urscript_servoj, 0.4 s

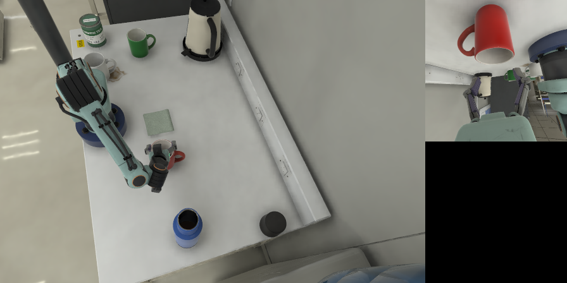R joints 78 44 7 107 -46 64 60, 184 -200 139, 17 72 -67, -99 14 -10, 65. Camera 156 -587 907, 22 41 -88, 95 -30 9
servoj([1.3611, 0.7734, 0.1283, 1.8605, -0.8025, 1.1175, 1.0530])
rq_move(73)

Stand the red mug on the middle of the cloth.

servoj([0.9265, 0.6527, -0.0762, 1.8310, -0.5427, 1.1717, 0.6589])
rq_move(98)
